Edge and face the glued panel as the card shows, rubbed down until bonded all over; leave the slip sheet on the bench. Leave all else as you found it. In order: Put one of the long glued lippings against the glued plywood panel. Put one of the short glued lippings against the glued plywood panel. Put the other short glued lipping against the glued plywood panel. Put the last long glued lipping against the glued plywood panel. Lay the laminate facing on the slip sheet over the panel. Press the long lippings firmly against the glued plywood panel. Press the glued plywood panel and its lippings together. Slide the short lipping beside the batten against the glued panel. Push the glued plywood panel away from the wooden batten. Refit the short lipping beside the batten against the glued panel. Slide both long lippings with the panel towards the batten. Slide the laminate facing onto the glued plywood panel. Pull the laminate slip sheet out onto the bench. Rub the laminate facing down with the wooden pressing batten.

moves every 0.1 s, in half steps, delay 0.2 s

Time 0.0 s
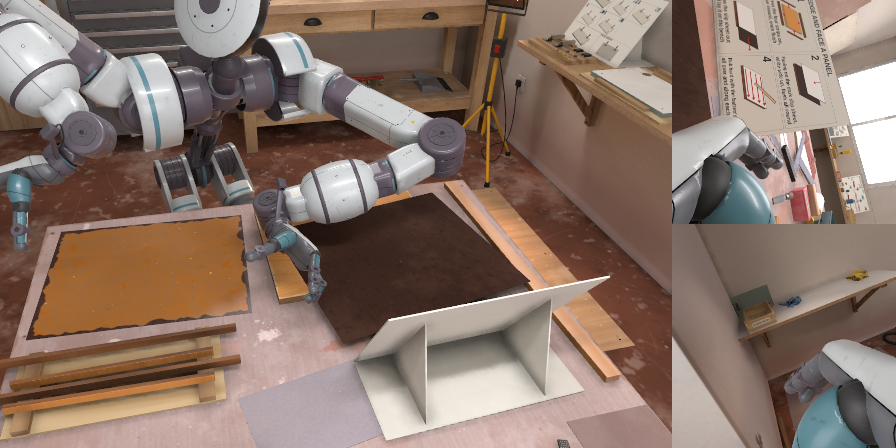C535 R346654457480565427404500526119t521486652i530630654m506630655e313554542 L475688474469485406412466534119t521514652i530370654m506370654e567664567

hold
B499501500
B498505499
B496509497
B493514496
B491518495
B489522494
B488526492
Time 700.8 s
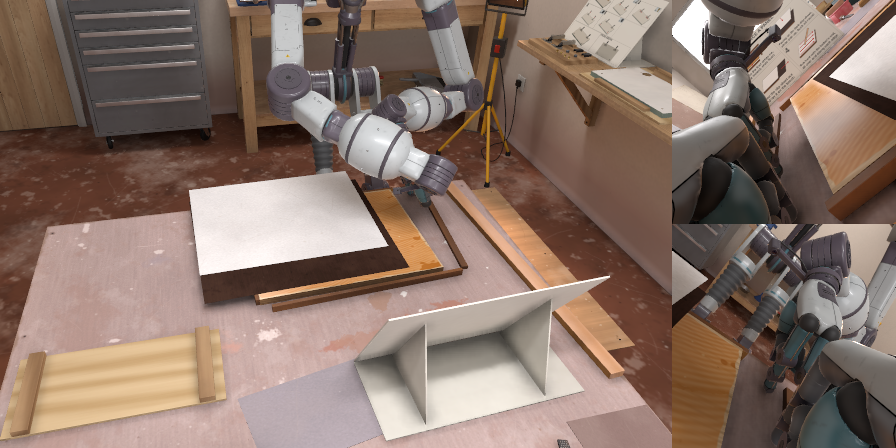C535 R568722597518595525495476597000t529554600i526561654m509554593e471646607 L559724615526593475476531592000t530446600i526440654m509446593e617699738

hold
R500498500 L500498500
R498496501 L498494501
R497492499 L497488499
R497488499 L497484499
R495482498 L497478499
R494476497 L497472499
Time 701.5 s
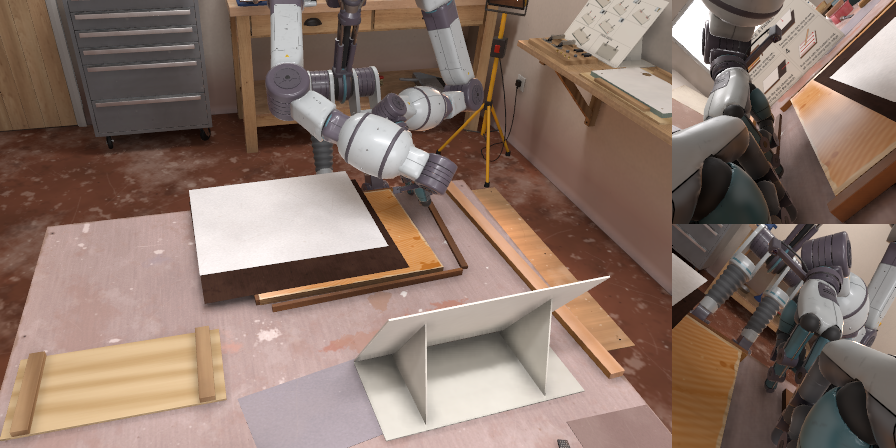C535 R567720597518595524495476597000t529554600i526561654m509554593e470645607 L559722615526593475476531592000t530446600i526440654m509446593e617699737

R492470498e486482491 L502466499
R489466497501502502500e481480490 L506464499502502499500
R486464496503506501500e477484492 L516464496504512500500
R484468495504510503500e472490494 L528470492508522502500
R480466488506520506500 L542474485510534506500
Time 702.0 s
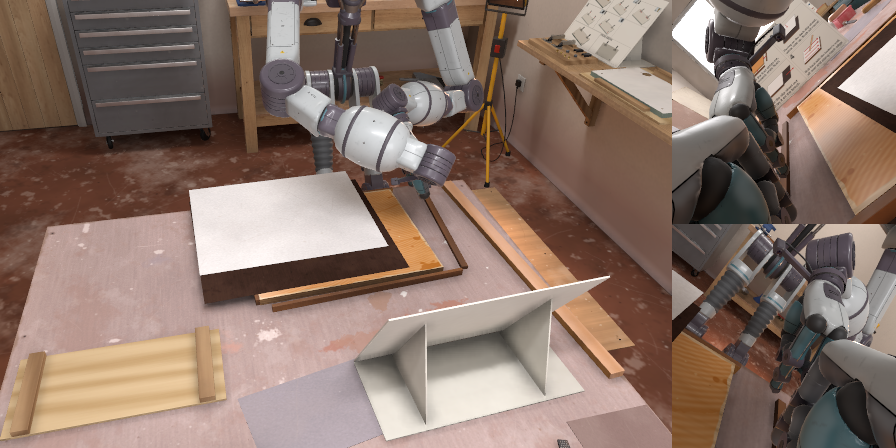C535 R565713596518595524496476597000t529554600i526561654m509554593e465641605 L559714615526594476478530593000t530446600i526440654m509446593e619698734

R477472487509532509500 L551482482514544506500e619428484
R473474483512540510500 L557482479514548506500e630410481
R472476481513544511500 L557482479515550508500
R470478482513544511500 L557484479516550509500
R470476482513544511500 L558482476515550508500
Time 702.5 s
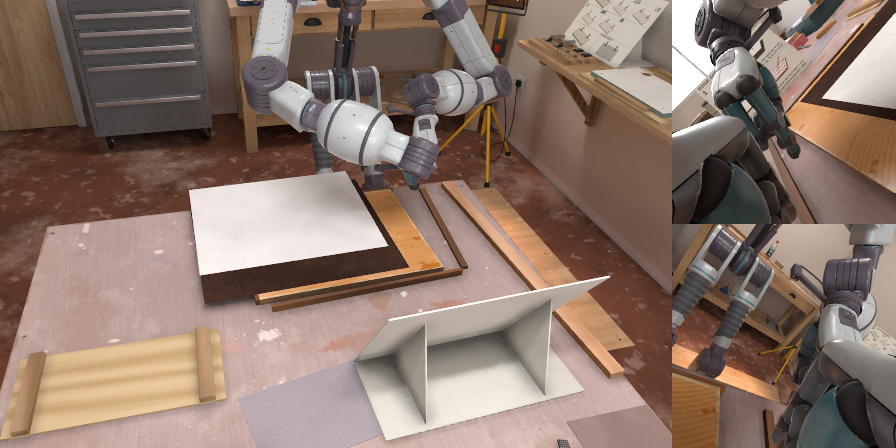C535 R559705592517595526524470592000t529554600i526561654m509554593e452640605 L571708611515597479512519597000t530446600i526440654m509446593e648679730

R468476483512544510500e429490511 L554486469515550508500
R470478482512544510500 L548490458514550506500
R475478484515544503500 L540498440513552502500
R483484489518540495500 L531508422509552500500
R488490490519538485500 L524512408506552499500
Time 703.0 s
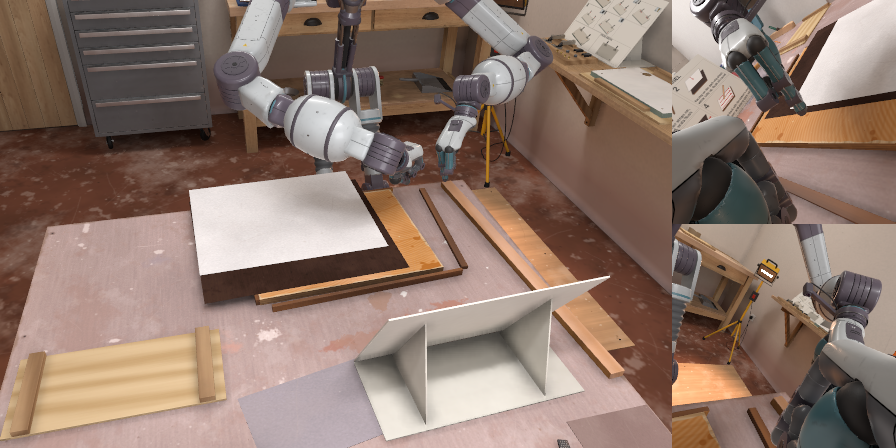C535 R551698588519594530562465571000t529554600i526561654m509554593e434639608 L584705603504599488555508583000t530446600i526440654m509446593e667655718

R494492494523536479500e446536540 L519514404505552497500
R499494498523534474500e451540544 L519514404504552495500
R502496499522534473500 L518514406504552495500
R499498498521534475500 L516514412504550495500
R500498500519530476500 L513512418504546495500
